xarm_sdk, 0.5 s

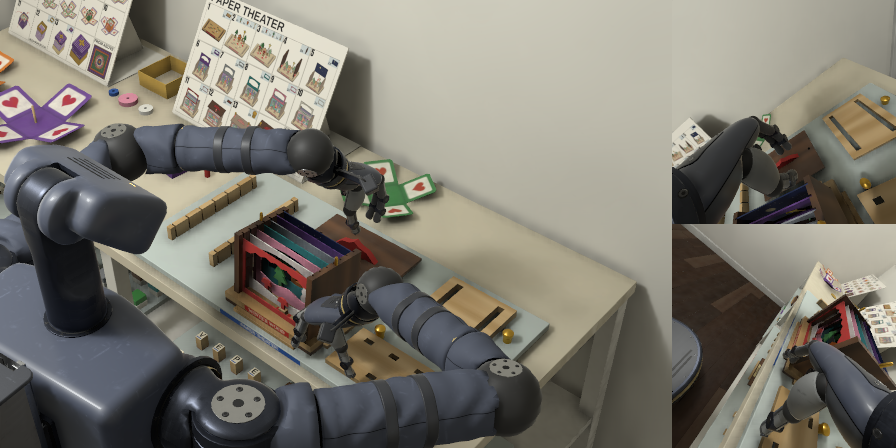R 453 -71 858, 0 0 -100, 12 99 0, 96, tips 15 -10 124, 24 104 125, 6 104 126, -10 40 66, -22 39 59. L 634 -31 1005, 4 -2 -100, -99 11 -4, 30, tips 14 -24 124, 23 -69 126, 7 -69 125, -10 -40 66, -21 -39 60. Base. Camera -488 -757 2066, 64 45 -62, 57 -82 -1
right.set_servo_cartesian([453.1, -70.7, 858.3, 179.9, -0.1, 173.2])
right.set_gripper_position(850)
right.move_thumb(14.7, -10.4, 123.6)
right.move_index(23.9, 104.0, 124.9)
right.move_middle(6.1, 104.4, 125.7)
right.move_ring(-9.8, 40.0, 66.1)
right.move_little(-21.7, 39.3, 59.4)
left.set_servo_cartesian([634.3, -30.9, 1005.3, -177.7, -1.1, -96.1])
left.set_gripper_position(267)
left.move_thumb(14.5, -24.0, 124.2)
left.move_index(23.3, -68.9, 125.7)
left.move_middle(6.5, -69.3, 125.4)
left.move_ring(-9.7, -40.1, 66.3)
left.move_little(-21.5, -38.5, 59.7)
base.move(0.0, 0.0, 0.0)

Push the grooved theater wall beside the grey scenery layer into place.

right.set_servo_cartesian([459.2, -71.3, 856.7, 179.9, -0.1, 173.2])
right.set_gripper_position(847)
right.move_thumb(14.9, -10.2, 124.2)
right.move_index(24.0, 104.2, 124.9)
right.move_middle(6.0, 104.6, 125.7)
right.move_ring(-9.9, 40.0, 66.2)
right.move_little(-21.5, 39.3, 59.5)
left.set_servo_cartesian([634.3, -31.0, 1005.3, -177.7, -1.1, -96.2])
left.move_thumb(14.6, -23.9, 124.2)
left.move_index(23.3, -69.1, 125.7)
left.move_middle(6.5, -68.9, 125.3)
left.move_ring(-9.7, -40.0, 66.3)
left.move_little(-21.3, -38.6, 59.8)
base.move(-0.2, 0.0, 0.0)
